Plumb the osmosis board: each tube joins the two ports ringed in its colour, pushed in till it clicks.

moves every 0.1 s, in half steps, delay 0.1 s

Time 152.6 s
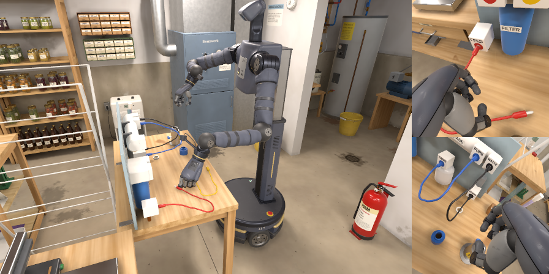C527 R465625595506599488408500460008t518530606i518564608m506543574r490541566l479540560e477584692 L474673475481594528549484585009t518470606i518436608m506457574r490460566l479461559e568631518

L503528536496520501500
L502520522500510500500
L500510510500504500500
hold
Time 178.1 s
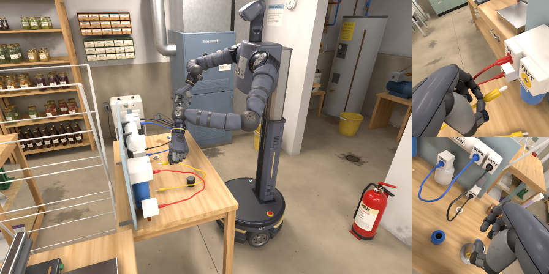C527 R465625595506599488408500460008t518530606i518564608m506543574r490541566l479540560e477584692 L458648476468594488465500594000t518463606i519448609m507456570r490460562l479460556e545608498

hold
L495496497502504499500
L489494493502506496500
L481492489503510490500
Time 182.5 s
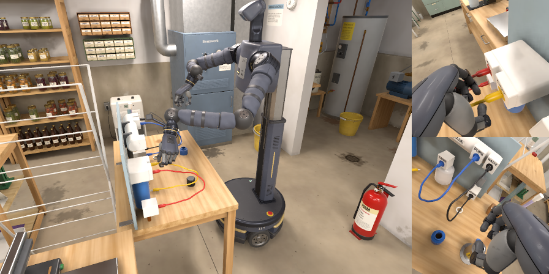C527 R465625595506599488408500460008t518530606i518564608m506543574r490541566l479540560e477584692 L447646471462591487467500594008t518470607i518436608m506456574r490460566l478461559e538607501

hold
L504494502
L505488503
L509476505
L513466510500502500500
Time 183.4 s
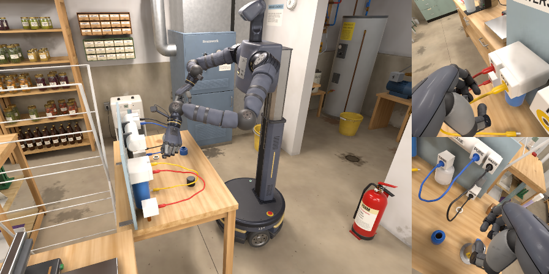C527 R465625595506599488408500460008t518530606i518564608m506543574r490541566l479540560e477584692 L450641482461591488476503597008t518470607i518436608m506456574r490460566l478461559e542607499

L490586559497524490500
L493598536499524486500
L499596506499520483500
L502584483500516484500
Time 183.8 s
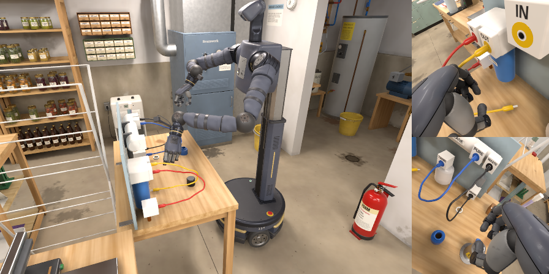C527 R465625595506599488408500460008t518530606i518564608m506543574r490541566l479540560e477584692 L449661490470595492493506600008t518470607i518436608m506456574r490460566l478461559e541613504

L503568475501510489500e497502502
L503554478502506493500
L499532483502504496500
L498520491
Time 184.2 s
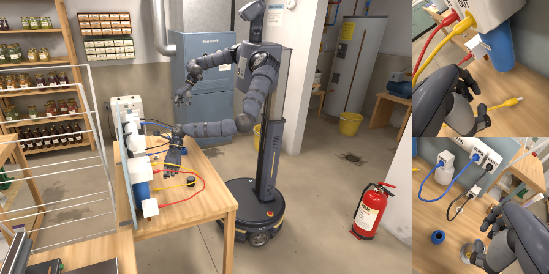C527 R465625595506599488408500460008t518530606i518564608m506543574r490541566l479540560e477585692 L450674486476597495499505600008t518470607i518436608m506456574r490460566l478461559e541614505

L499508496
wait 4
L500498500
hold
hold
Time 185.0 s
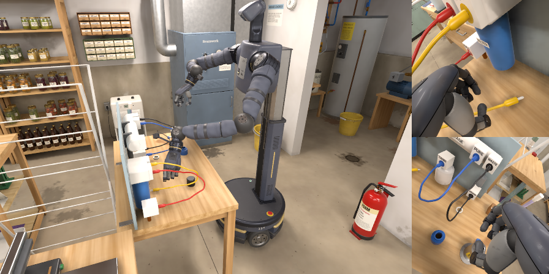C527 R465625595506599488408500460008t518530606i518564608m506543574r490541566l479540560e477585692 L449675485476597495500505600008t518470607i518436608m506456574r490460566l478461559e540614505

hold
L494506499
L488518501500500503500
L480532503
L474544503501500504500
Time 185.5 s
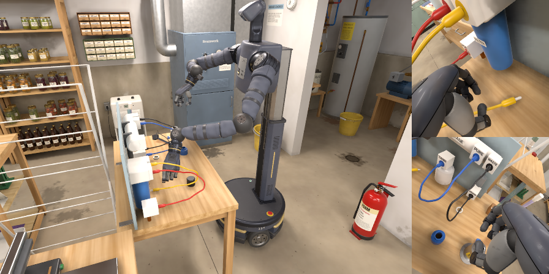C527 R465625595506599488408500460008t518530606i518564608m506543574r490541566l479540560e477585692 L447679485474597495500505600008t518470607i518436608m506456574r490460566l478461559e538615508

L473548501499498506500
L480546500
L487538500
L496530498
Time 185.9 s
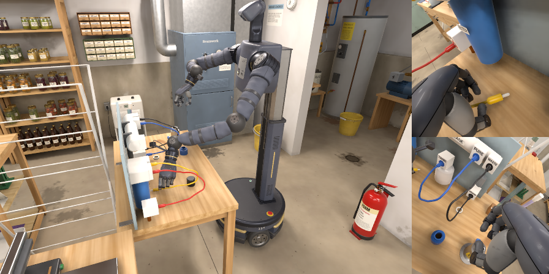C527 R465625595506599488408500460008t518530606i518564608m506543574r490541566l479540560e477585692 L442688485472596495499505600008t518470607i518436608m506456574r490460566l478461559e532617515

L500520500
L502510499
L501504502
hold
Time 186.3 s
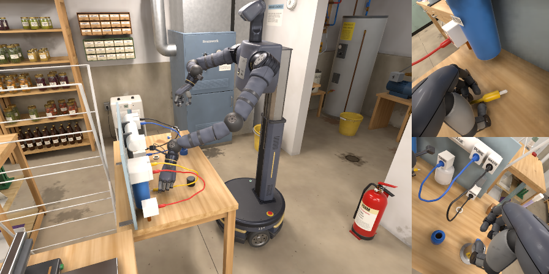C527 R465625595506599488408500460008t518530606i518564608m506543574r490541566l479540560e477585692 L442691485472596495499505600008t518470607i518436608m506456574r490460566l478461559e531617517

L500500500
hold
Lt500496500i501504500
L500500500501500502500t500495500i501505500
Li501505500
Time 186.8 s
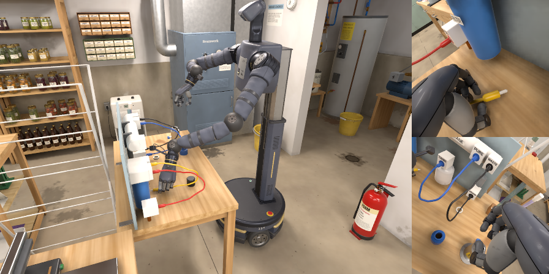C527 R465625595506599488408500460008t518530606i518564608m506543574r490541566l479540560e477585692 L442691485472596495499505600004t518467607i518439608m506456574r490460566l478461559e531617517

Li500505500
L500500500498500501500t500499500i500505500
Lt500499500i500505500
L501502502t500498500i501505500
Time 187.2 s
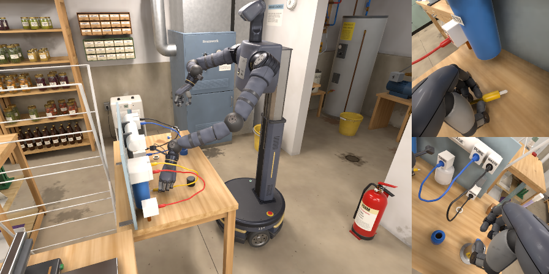C527 R465625595506599488408500460008t518530606i518564608m506543574r490541566l479540560e477585692 L442691485471596495499505600000t518464607i519445608m506456574r490460566l478461559e531617517

Lt500497500i501505499
Lt500496499i500501499
L500498500t501493496i502508495m500500499r500500499l501500499
L500496500t502485490i503515489m500500497r500500497l501500497
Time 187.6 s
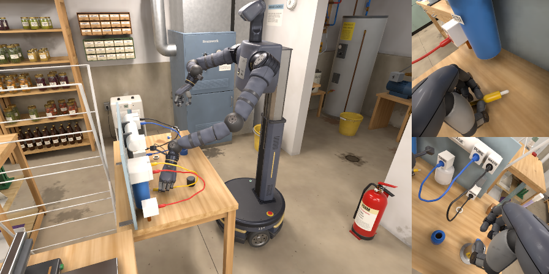C527 R465625595506599488408500460008t518530606i518564608m506543574r490541566l479540560e477585692 L442692485471596495499505600000t518463607i520446609m506456574r490460566l479461559e531617517

L502490499t503479486i504521484
L503480500501500502500t502484490i502516488m500500497r500500497l501500497
L505458503504498502500t501489493i502512492m500500497r500500497l501499497
L511436507507496505500t501490494i502511493m500500497e530488461
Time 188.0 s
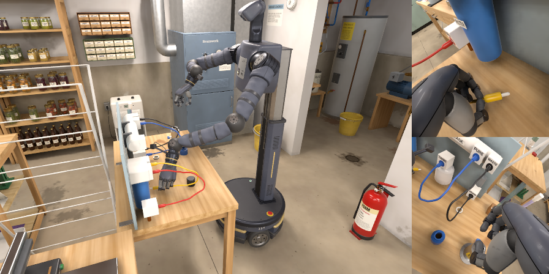C527 R465625595506599488408500460008t518530606i518564608m506543574r490541566l479540560e477585692 L443687486470595495498504600000t518462606i519448608m506456570r490460562l479461555e534617514

L514418515515490509500t501489493i502512492m500500497r500500497l500500498e535484454
L519408521521484511500t502486492i503514490m500500497l500500498e538484458
L520402525530480512500t502484490i503516488m500500497r500499497l500500498e532484463
L520400525537478512500t502482489i503518487m500500497l500499498e527482469
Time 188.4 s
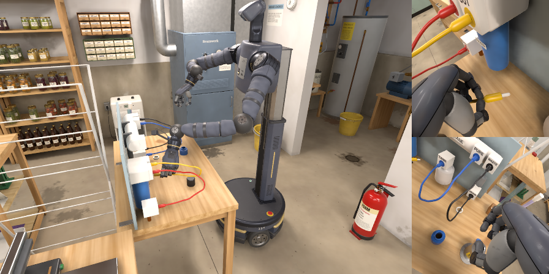C527 R465625595506599488408500460008t518530606i518564608m506543574r490541566l479540560e477585692 L446667490463593506488489599000t518462606i519448608m506456566r490460559l479460553e541614505

L518400524541478511500t502480487i504519485m500500497e519482475
L514400522544478511500t503478485i505521483m500499498r499499499l500499499e511482479
L510408520545480513500m500499498l500499499
L505416516544484514500r500499499
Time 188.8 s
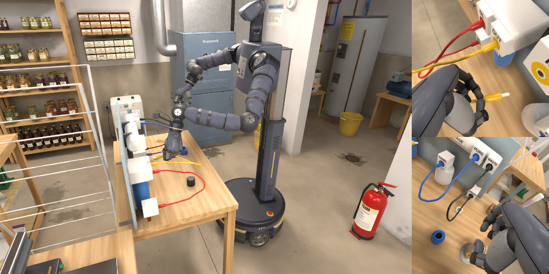C527 R465625595506599488408500460008t518530606i518564608m506543574r490541566l479540560e477585692 L449646496452583527475457587000t518462606i519448608m506455563r490459557l478459551e545610500

L500430513537488514500r500499499
L495444507528492513500
L494462505519496511500t503479486i505520484r500499499l500499500
L494478502511498507500t502483490i504517488m500499499l500499499
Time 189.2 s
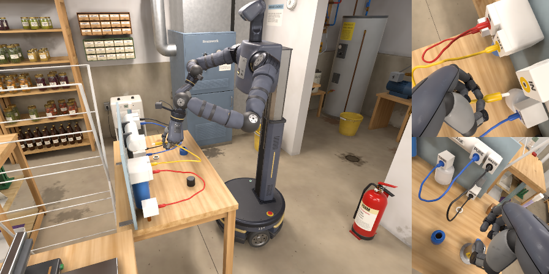C527 R465625595506599488408500460008t518530606i518564608m506543574r490541566l479540560e477584692 L448633498442571541475437574000t518462606i519448608m506455562r490458556l478458551e546610499

L496490501t502488493i503513492r500499498
Lt501489494i502512493r499499499
hold
Li502512492m500501501l500500501
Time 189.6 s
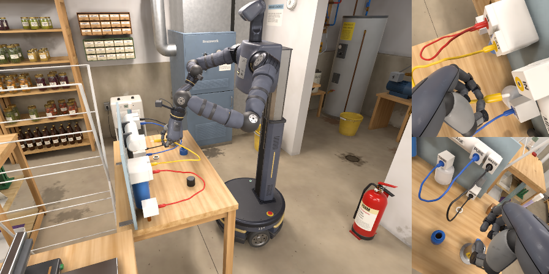C527 R465625595506599488408500460008t518530606i518564608m506543574r490541566l479540560e477584692 L448631498441569542475436572000t518463607i520448609m506454562r490457555l478458550e545609499

Lr500500501
hold
L500500500500498500500
L497500500500494500500
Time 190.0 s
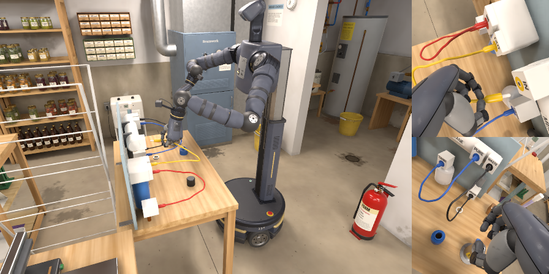C527 R465625595506599488408500460008t518530606i518564608m506543574r490541566l479540560e477584692 L448632498441569541475436572000t518463607i520448609m506455562r490457556l478458551e545609499

L495498497500488500500
L489496493498482501500
L484496492498478501500
L482498494498482501500
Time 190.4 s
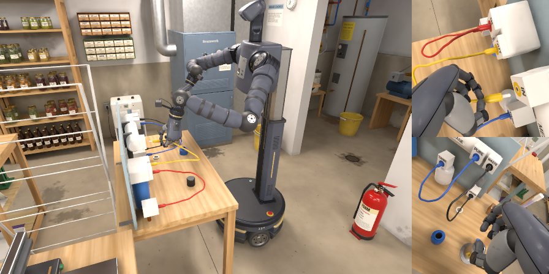C527 R465625595506599488408500460008t518530606i518564608m506543574r490541566l479540560e477584692 L445631496436569533467436569000t518463607i520448609m506455562r490457556l478458551e542610501

L483500495500488500500
L486500495500494500500
L488500494
L491498495
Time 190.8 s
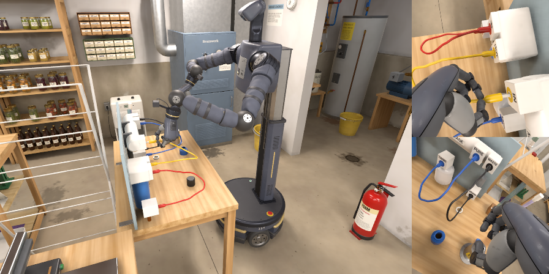C527 R465625595506599488408500460008t518530606i518564608m506543574r490541566l479540560e477584692 L442631495434569530463436567000t518463607i520448609m506455562r490457556l478458551e539609502

L493498498
Lt501486492i502514490
Lt502484490i503516488
Lt502482488i503517486
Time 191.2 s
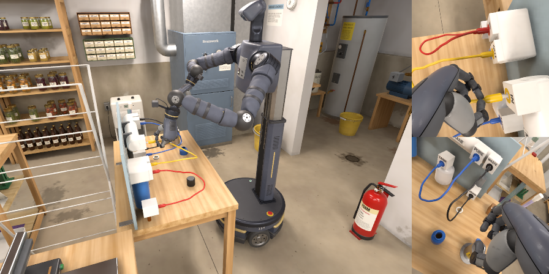C527 R465625595506599488408500460008t518530606i518564608m506543574r490541566l479540560e477584692 L441631495434569530463436567000t518462607i519448609m506455562r490457556l478458551e539609503

Lt503480487i504519485
Lt503478485i505521483
Lt503477484i505522482
L496500498502508499500
L493500498502518499500
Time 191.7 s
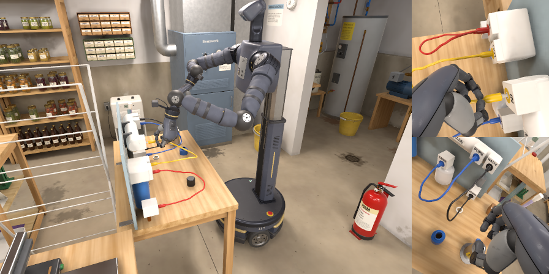C527 R465625595506599488408500460008t518530606i518564608m506543574r490541566l479540560e477584692 L441631495434569530463436567000t518462607i519448609m506455562r490457556l478458551e539609502

L489500496502524499500
L486500495500526497500
L479498493500518497500
L475498494
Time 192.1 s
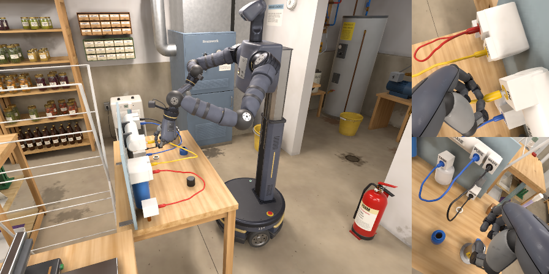C527 R465625595506599488408500460008t518530606i518564608m506543574r490541566l479540560e477584692 L440631495442570541473436572000t518462607i519448609m506455562r490457556l478458551e537607502

L468496495
L461494492
L462498494
L461498492
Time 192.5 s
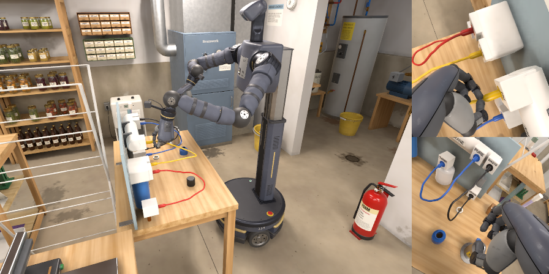C527 R466624596505599488408500460008t518530606i518564608m506543574r490541566l479540560e477584692 L439631494443571542473436572000t517462607i519448609m506455562r490457556l478458551e534606503

hold
R485508497 L462500494
L474500495e496492495
L486500498
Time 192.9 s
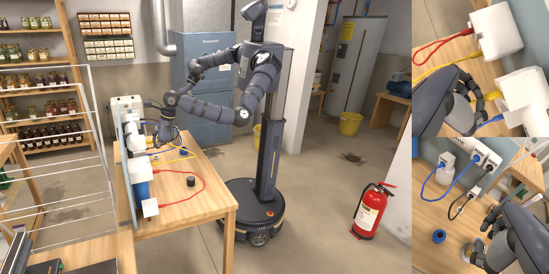C527 R466624596505599488408500460008t518530606i518564608m506543574r490541566l479540560e477585692 L439631494443571541473436572000t517462606i519447608m506455562r490457556l478458551e535606502

L494502499
L501502502
L501502504
R500500500 L501502502
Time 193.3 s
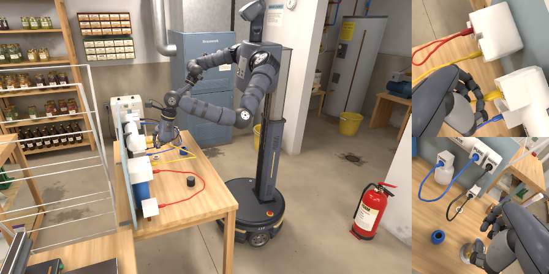C527 R464625596506599488408500460008t518530606i518564608m506543574r490541566l479540560e477585692 L439631494442570541474436572000t517462607i519448609m506455562r490457556l478458551e537606501

R502500499 L501500502
Lt504479485i505521483
Lt503481487i504519485
Lt502488492i502511491m500500502r500501501l501501502
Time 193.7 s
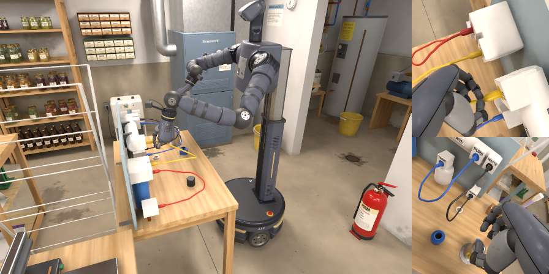C527 R464625595506599488408500460008t518530606i518564608m506543574r490541566l479540560e477585692 L439631494442570542475436572000t517462607i519448609m506455562r490457556l478458551e537606501

Lt501501498i500496497m500501506r500502506l502503504
Lt500512499i498484499m500501510r500502505l501502505
Lt500515501i497482500m500501509r500502507l501502506
Lm500500506r500501505
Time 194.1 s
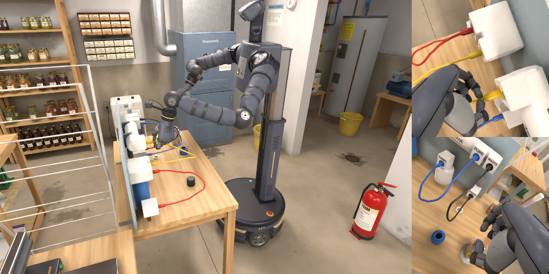C527 R465625595506599488408500460008t518530606i518564608m506543574r490541566l479540560e477585692 L439631494442570542475436572006t518468606i518438607m506457570r490459561l479460555e537606501

Lt500505500i499496500l500501503
R498500501 L498500501t500500499r500500502
Ll500500501
hold
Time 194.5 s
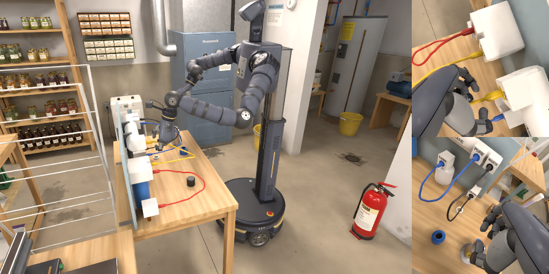C527 R465625595506599488408500460008t518530606i518564608m506543574r490541566l479540560e477585692 L439631494442570542475436572018t517476606i517430608m506456574r490460566l478461559e537606501

R501498502 L502498499
L505492496
L511486491
L523474487498502501500
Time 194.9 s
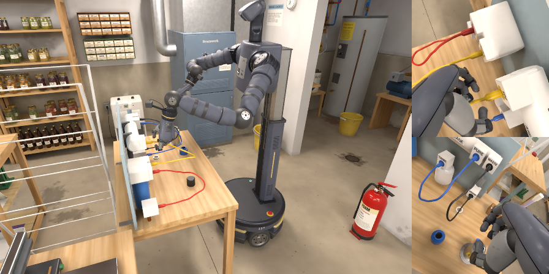C527 R465625595506599488408500460008t518530606i518564608m506543574r490541566l479540560e477585692 L440630494442570542475436572017t517476606i517430608m506456574r490460566l478461560e538606500

L538464483494506499500
L557452486484514500500
L575444495474524500500
L586440509466532501500
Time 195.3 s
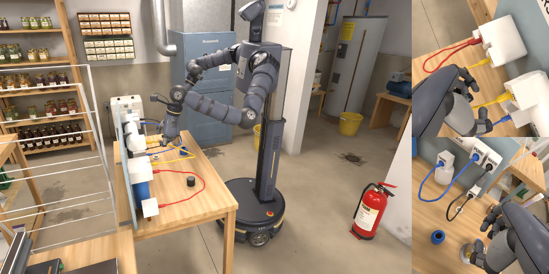C527 R464625595506599488408501460008t518530606i518564608m506543574r490541566l479540560e477585692 L450621491445573540480442579017t517476606i517430608m506456574r490460566l478461560e547603493

L588438525464536506500e587464455
L582436540473532508500
L572438543487522510500
L551452536498512507500
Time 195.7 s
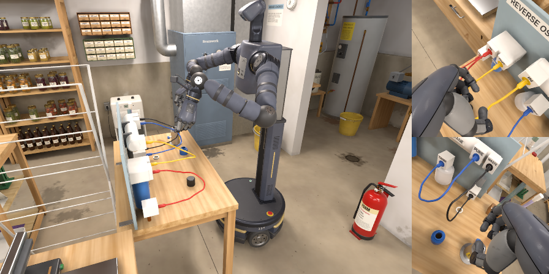C527 R465625595506599488408500460008t518530606i518564608m506543574r490541566l479540560e477584692 L468608496450579534503462592017t517476606i517430608m506456574r490460566l478461560e565596485

L531468524505506503500
L511484511
L502494503
hold
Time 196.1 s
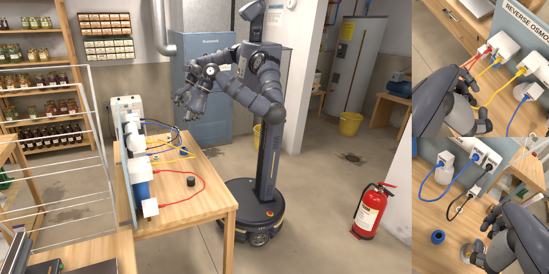C527 R465625595506599488408500460008t518530606i518564608m506543574r490541566l479540560e477584692 L474602501449577538507460592017t517476606i517430608m506456574r490460566l478461560e568594484

hold
L499512486498498497500t500497500i501504500
L495526468497498492500t500496500i501505500
L493546442493494488500i500505500
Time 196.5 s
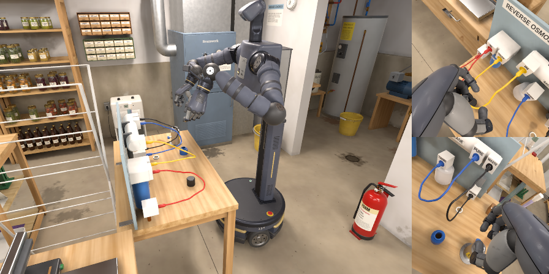C527 R465625596506599488408500460008t518530606i518564608m506543574r490541566l479540560e477584692 L474604499450579537506461592015t517474606i517432608m506456574r490460566l478461560e568594484

L490564419491492482500t500497500i500503500
L490578406491488482500
L491582401493486485500t500501500
L491586401497482487500t500497499i501506498m500500499r500500499l501500499
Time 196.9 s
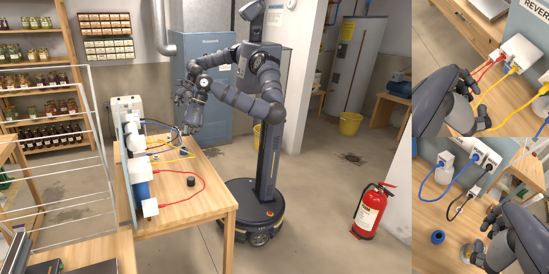C527 R465625595506599488408500460008t518530606i518564608m506543574r490541566l479540560e477584692 L472618481458586529495466594009t517471606i518436608m506456574r490460566l478461560e567595485

L491588401499480488500t500499500i500501500m499500500r501500500l501500500
L488594403499480493500t501496499i501505498m500500499r500500499l500500499
L484596408500480500500t500500501i499497501m500500501r500500501l500500501
L480600419501480504500t500501501e462526520
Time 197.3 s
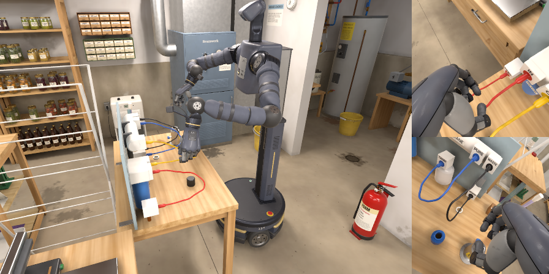C527 R465625595506599488408500460008t518530606i518564608m506543574r490541566l479540560e477584692 L470638459461589524480467592005t518468605i518440607m506457574r490460566l479461559e561600488

L475602433502482506500e453526524
L472596451502484509500i500499500e449526529
L470588468502488509500e448524531
L471572479499492508500e453518527
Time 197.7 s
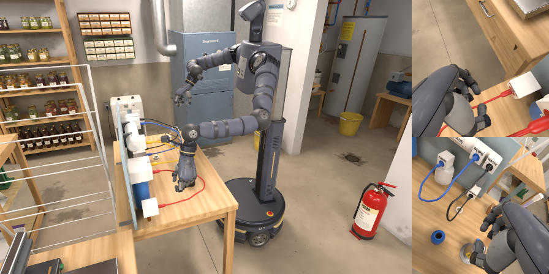C527 R465625595506599488408500460008t518530606i518564608m506543574r490541566l479540560e477584692 L464660445455587521471463588008t518470607i518436608m506457575r490460567l479461560e551605494

L475556491498496507500
L483536498
L490522500500498503500
L494508499
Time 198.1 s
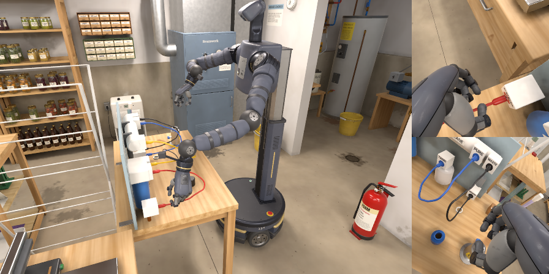C527 R465625595506599488408500460008t518530606i518564608m506543574r490541566l479540560e477585692 L460670443451585520470462588008t518470607i518436607m506457575r490460567l479461560e544607498

hold
L498500501
hold
hold
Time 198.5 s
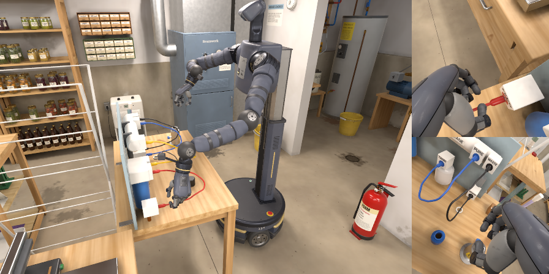C527 R465625595506599488408500460008t518530606i518564608m506543574r490541566l479540560e477585692 L459671443450585519470462587008t518470607i518436607m506457575r490460567l479461560e544607498

L497506502
L494516505
L489526506
L488532507
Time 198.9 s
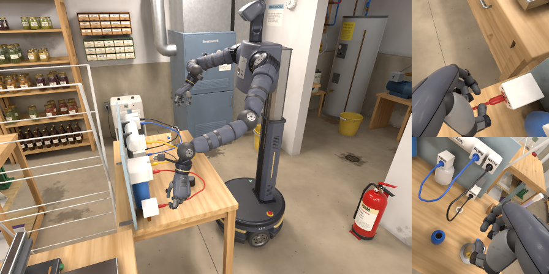C527 R465625595506599488408500460008t518530606i518564608m506543574r490541566l479540560e477585692 L458674444450585519469462587008t518470607i518436607m506457575r490460567l479461560e541607499

L487532510
L492526509
L495516507
L500510503
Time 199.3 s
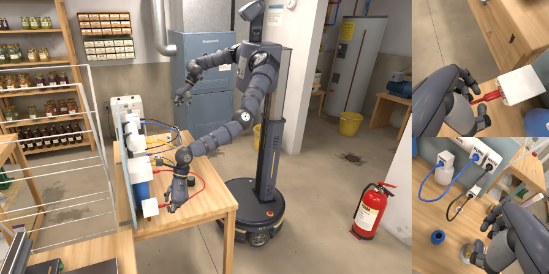C527 R465625595506599488408500460008t518530606i518564608m506543574r490541566l479540560e477585692 L456680446450585519470462587008t518470607i518436607m506457575r490460567l479461560e537608502

hold
hold
hold
hold
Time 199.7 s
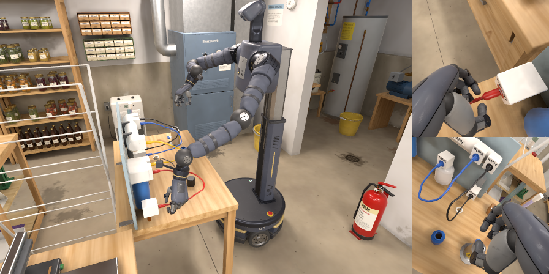C527 R465625595506599488408500460008t518530606i518564608m506543574r490541566l479540560e477585692 L456681446450585519470462587008t518470607i518436607m506457575r490460567l479461560e537608503

hold
hold
Lt500495500i500505500
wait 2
Lt500498500i501505500
Li501505500
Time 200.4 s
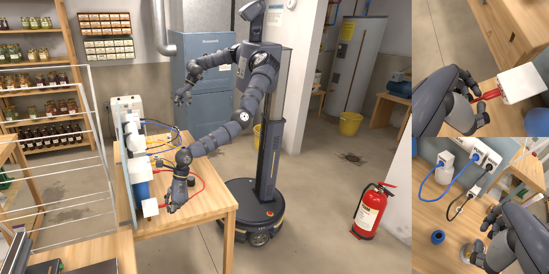C527 R465625595506599488408500460008t518530606i518564608m506543574r490541566l479540560e477585692 L456681446450585519469462587001t518465607i518442608m506457575r490460567l479461560e537608503

Lt500499500i501505500
Lt500498500i500505500
Lt500497500i500505500
Lt500496500i501505499
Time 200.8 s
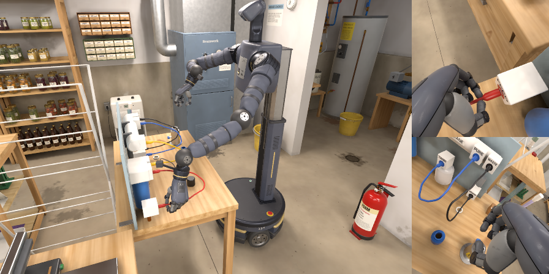C527 R465625595506599488408500460008t518530606i518564608m506543574r490541566l479540560e477585692 L456681446450585519469462587000t518464607i519446609m506457575r490460567l479461560e537608503

Lt500495499i500501499
Lt500494496i501506496m500500499r500500499l500500499
Lt502486491i503514490m500500497r500500497l500500498
Lt503479485i505521484l501500497
Lt503477484i505522483m500500497r500500497
